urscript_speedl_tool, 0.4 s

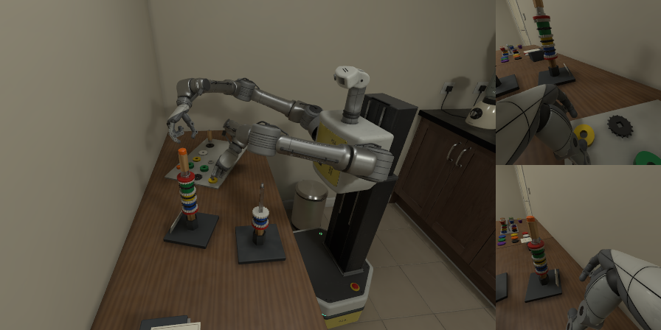R -246 448 929, 36 87 -35, -69 0 -72, 35, tips 14 16 126, 16 86 127, 7 47 80, -11 44 71. L -149 661 992, -48 87 12, 25 0 97, 27, tips 15 -21 122, 17 -80 123, 7 -47 80, -11 -43 72. Base. Camera 710, 1 52 85, 100 -2 0

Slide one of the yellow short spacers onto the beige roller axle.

speedl(in_tool([0.001, 0.000, 0.001, 0.00, 0.00, 0.00]), a=5) # right
rq_move(170) # right
set_thumb([0.000, 0.000, 0.000]) # right
set_index([0.000, 0.000, 0.000]) # right
set_middle([0.000, 0.000, 0.000]) # right
set_ring([0.000, 0.000, 0.000]) # right
speedl(in_tool([-0.002, 0.002, 0.012, 0.00, 0.00, 0.00]), a=5) # left
rq_move(189) # left
set_thumb([0.000, 0.000, 0.000]) # left
set_index([0.000, 0.000, 0.000]) # left
set_middle([0.000, 0.000, 0.000]) # left
set_ring([0.000, 0.000, 0.000]) # left
set_base([0.000, 0.000, 0.000])
